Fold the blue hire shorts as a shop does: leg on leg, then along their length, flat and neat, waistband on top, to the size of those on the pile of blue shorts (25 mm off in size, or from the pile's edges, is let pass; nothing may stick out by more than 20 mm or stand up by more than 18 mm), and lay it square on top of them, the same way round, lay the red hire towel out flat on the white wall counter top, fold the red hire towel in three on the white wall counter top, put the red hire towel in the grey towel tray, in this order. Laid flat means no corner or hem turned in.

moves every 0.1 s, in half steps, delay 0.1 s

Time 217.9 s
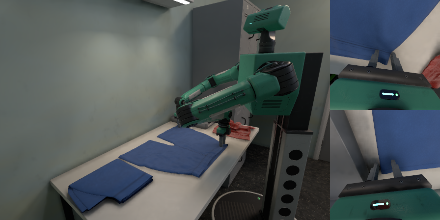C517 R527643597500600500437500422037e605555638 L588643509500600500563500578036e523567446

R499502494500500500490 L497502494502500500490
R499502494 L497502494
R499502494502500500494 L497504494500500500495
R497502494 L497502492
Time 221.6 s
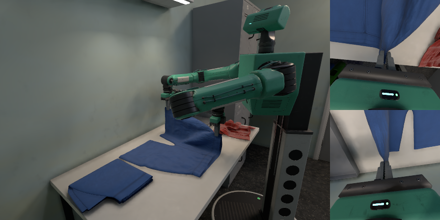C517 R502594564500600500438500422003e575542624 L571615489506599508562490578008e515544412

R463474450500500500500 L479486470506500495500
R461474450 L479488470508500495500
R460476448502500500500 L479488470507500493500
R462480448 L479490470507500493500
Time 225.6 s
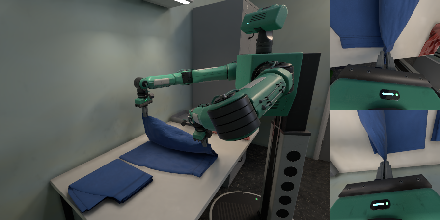C517 R465590518505600507438509422003e536537572 L548615459526591534557458570008e537536353

R532496519 L530498515500502498500 B512508503
R532498521500502500500 L532498519 B512509503
R532498523 L530498519 B513510503
R534498523 L532498517500502502500 B513510503
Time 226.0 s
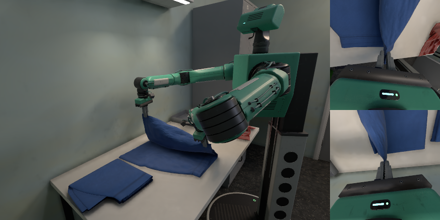C517 R465590518505600507438509422003e533538577 L548614459527590533556457571008e530538352

R534496521 L534498517 B513510503
R534498521500502500500 L532500519 B513510503
R536496522 L532498519 B514510504
R534498523 L530498517500502500500 B513509503
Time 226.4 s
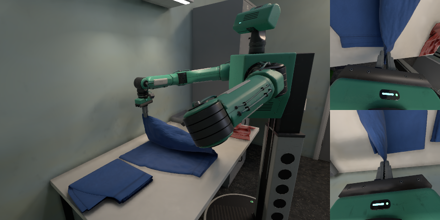C517 R465590518505600507438509422003e528539582 L548614459526591534557458571008e519541352

R532498521500502498500 L530500517 B512509503
R532498519 L530498517 B512509503
R532496517 L530498515 B512508503
R528498517 L526498513500502500500e484506524 B511508502
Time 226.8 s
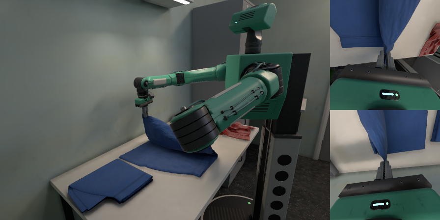C517 R465590518505600507438509422003e525539584 L548614459526591534557458571008e513543353

R524498518500502500500 L524500514e484504524 B509507502
R524498516 L521498512 B508506502
R521496512 L521498510 B508505502
R517498510 L517498508 B507505502
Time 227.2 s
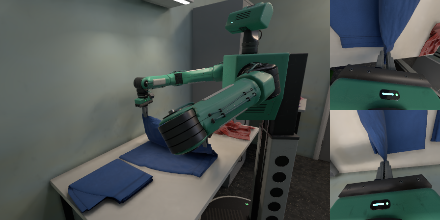C517 R465590518505600507438509422003e523540586 L548615459526590534557457571008e507545355

R513498507 L513500507 B505504501
R511498505 L511498505 B503503501
R509496505 L508498503 B502502501
hold
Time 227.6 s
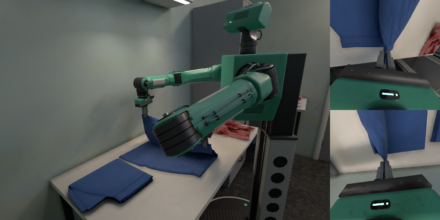C517 R465590518506600507438509422003e521540587 L548614459526590534556457571008e503547355

hold
hold
hold
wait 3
R493506489 L498502496502500500500
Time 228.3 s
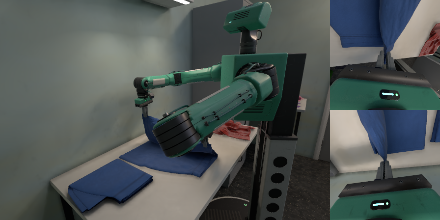C517 R465590518506600507438509422003e521540587 L548614459526591534556457571008e503547355

R482516478 L493506491504500498500
R472526467502500498500 L488510485504500496500
R468530463 L486512483504500496500
R468534459502500500500 L484516482506500495500
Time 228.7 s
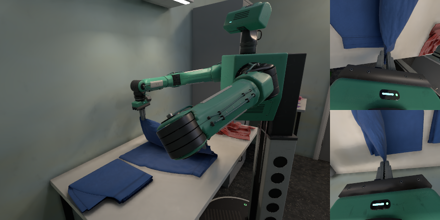C517 R461595513507599508438510422003e518541581 L546616457528589536555455570008e506547351

R466538459 L484516482505502493500
R466540459502500500500 L484518482505502493500
R466540459502500500500 L484518482506500495500
R468540463 L486518481506500495500
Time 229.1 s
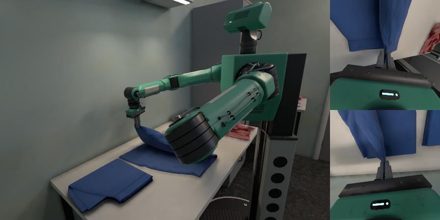C517 R453603504508599509438512422003e513545569 L542620453532586539554449567008e511545344

R472538467 L486518483506500495500
R475538470 L489518487506500495500
R477540474 L489518487506500497500
R479542474500500500500 L489520487504500498500
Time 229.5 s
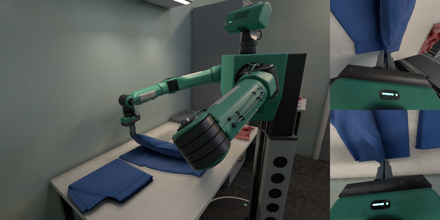C517 R446612496508599510438512422003e510548557 L539625449535583544552444565007e516545339

R481542474 L488522485504500496500
R481542476 L491520487504500496500
R484540480 L491520489504500498500
R486538483 L493518491504500498500
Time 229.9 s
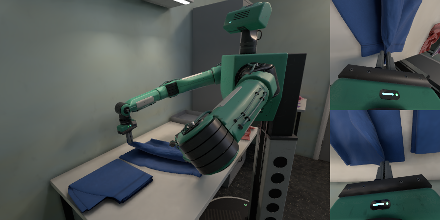C517 R441623490508599510438513423003e508553543 L536630445537580547550440563007e519546336

R491536487 L495518492504500498500
R493532489 L495516494
R493528491 L495514494502500498500e498500502
R495526494 L498514496502500498500
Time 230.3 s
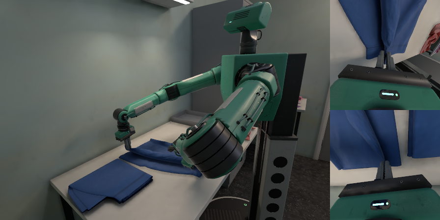C517 R439630487508599510438513423003e509555537 L535633444538579548549438562007e521547335

R497526494498500502500 L498514496502500498500
R497524494 L500512496502500500500
R498520496 L500510498502500500500
R500514498500500502500 L500506498
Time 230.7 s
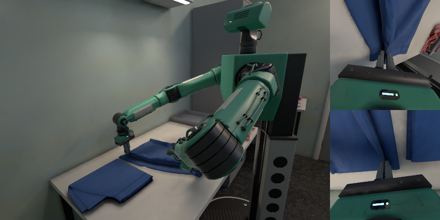C517 R437636485507599509438511422003e509558531 L534637443539577550548437560007e521548335

R502510500 L500504500
R502504502498500502500
hold
hold
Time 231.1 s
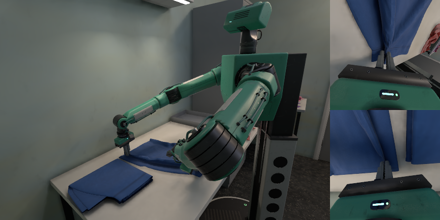C517 R437638485506599508438510422003e510559530 L533638442540577550548436560007e521548335

hold
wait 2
R502498500 L502498500504500498500
R500498498 L500498498506500495500
R500498496 L498498496507500493500
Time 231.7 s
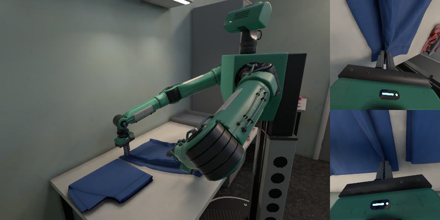C517 R437638485506599508438510422003e510559530 L533638442540576551548435559007e521549335

R500496496 L498496496507500493500
R498496496498500502500 L498496496506500495500
R498498496496500502510 L497496494504500498510
R498498496 L497496494502500498508
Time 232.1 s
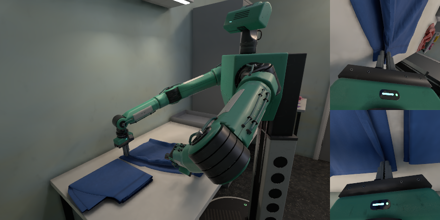C517 R436638484506600508438510422003e510559527 L532637441543572555545430556007e524549333

R497496494498500502512 L495494494500500500509
R497494492496500504500 L495492492
R498494496494500505510 L495490492500502500509
R498492496 L495490492
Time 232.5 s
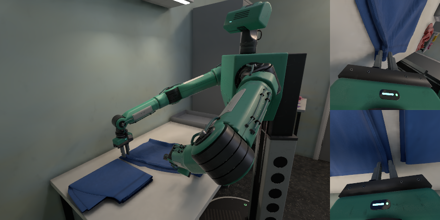C517 R435637482504600506438507422020e510558526 L531636439544571555544430556016e525548332

R497490494496500502500 L493488491
R497486492496500504500 L491486489498500502500
R497484494496500504500 L491482487
R497478492496500502500 L489476489496500504500
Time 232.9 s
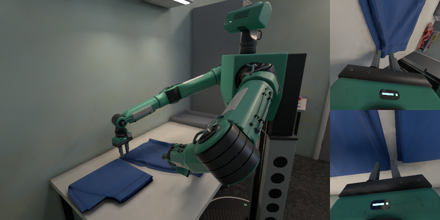C517 R433635480502600502437503422030e509558528 L529634437544571555545430555025e527546330

R497472492496500502500 L489474487492500505500
R499468494 L489472487491500507500
R502466498498500502503 L487470487491500507504
R508460501498502500500 L487468489491502509500
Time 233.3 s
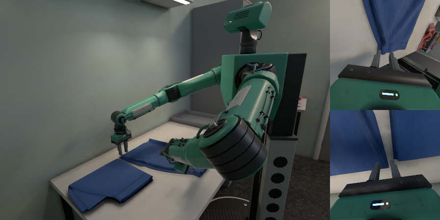C517 R432630478500600500438500422031e508555530 L526628433541576551548435559025e529542328

R517454506500506500500 L483468492491504511504e498476496
R527446511500510500500 L481464496491506515500e492472501
R534442517500512500504 L478462498490510517504e488478505
R540442520500514500500 L476462500490514517500e485484510
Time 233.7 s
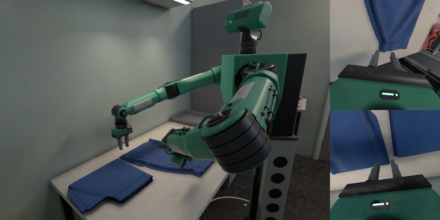C517 R435622479500600500434500425033e508552538 L522622432536581545554442561033e529537327

R546444519500516500503 L474466503490514519503e481482512
R548454521500518500500e510496557 L474470505492516519500
R548466521500520500503 L475474507492516519504
R551478523500522498500 L473478509494518517500
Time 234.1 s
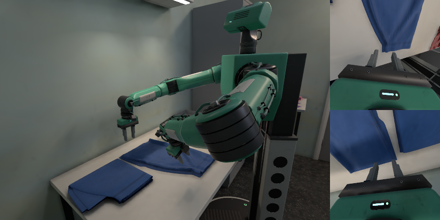C517 R444610484499600500426500433040e509549552 L516615432529589536567454558040e526533329

R551484523500522498504 L471480509496520517503
R555488525498524498500 L467484511496524517500
R561488524498528500503 L465484514494526517504
R565488527500530500500 L465484516494528517500
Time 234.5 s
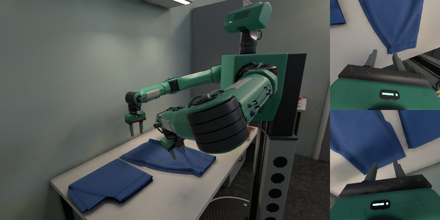C517 R455607488500600500416500446047e512550563 L509611433522593528581466548047e520531333

R567488527500532500504 L464484518494530517504
R567490527500534498500 L462486520495532515500
R567492527500534498504 L460488520495534515503e462484540
R567494527500534498500 L460488522495534515500
